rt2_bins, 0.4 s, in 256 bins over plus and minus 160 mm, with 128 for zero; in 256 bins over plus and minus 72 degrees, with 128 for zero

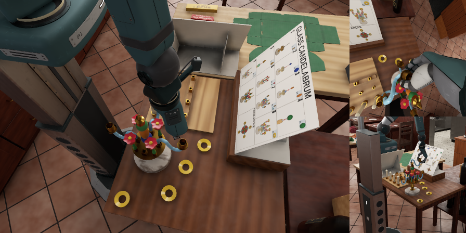R 385 -101 305, -27 50 -82, 43 -70 -57, 19, tips 15 30 123, 24 64 125, 6 65 125. Base. Camera 474 -380 799, -15 50 -86, 98 21 -5

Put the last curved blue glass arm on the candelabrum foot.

0 103 59 133 128 127 99 243 128 128 128 128 128 128 128 128 128 128 128 128
